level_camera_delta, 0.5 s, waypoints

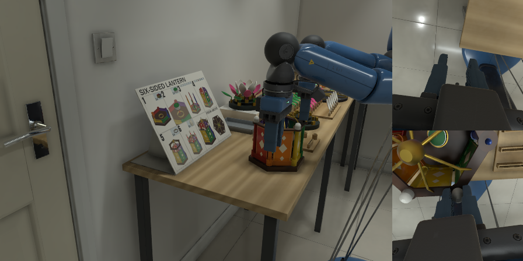R 363 320 1035, 1 100 -1, 40 0 92, 17. L 188 297 729, -1 100 0, 51 0 86, 31. Base. Camera 489, 0 34 94, 100 0 0

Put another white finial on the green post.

R500508500500500500483 L500500500 B500500500
